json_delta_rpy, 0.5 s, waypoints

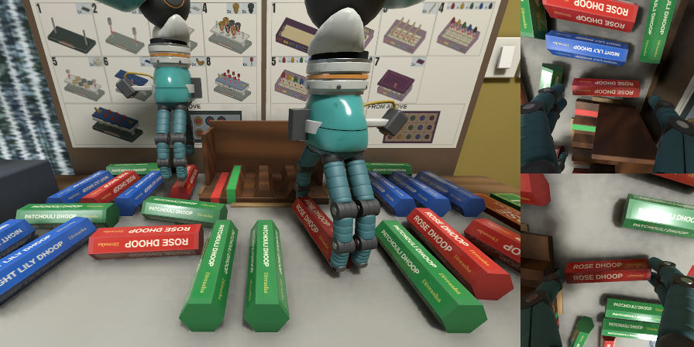R 442 -75 39, 1 0 -100, -98 -20 -1, 113, tips 0 -65 146, 12 65 147, -12 65 147. L 588 138 73, 0 0 -100, 99 11 0, 120, tips 0 69 145, 12 -68 147, -12 -68 147. Base. Head 0 21. Camera 194 0 192, 94 0 -35, 0 -100 0

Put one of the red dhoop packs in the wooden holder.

{"right": {"position": {"x": 13.6, "y": -0.5, "z": 34.4}, "rotation": {"roll": 0.0, "pitch": 0.3, "yaw": -1.7}, "grip": 0.75, "thumb": {"thumb_x": 0.0, "thumb_y": 11.6, "thumb_z": 1.5}, "index": {"index_x": 0.0, "index_y": -10.1, "index_z": 1.6}, "middle": {"middle_x": 0.0, "middle_y": -10.1, "middle_z": 1.8}}, "left": {"position": {"x": 0.0, "y": 0.0, "z": -0.2}, "thumb": {"thumb_x": 0.0, "thumb_y": 0.1, "thumb_z": -0.5}, "index": {"index_x": 0.0, "index_y": -0.2, "index_z": -0.6}, "middle": {"middle_x": 0.0, "middle_y": -0.2, "middle_z": -0.6}}, "base": {"forward": -0.2, "left": 0.0, "turn_left": 0.0}, "head": {"pan": -0.1, "tilt": -0.2}}
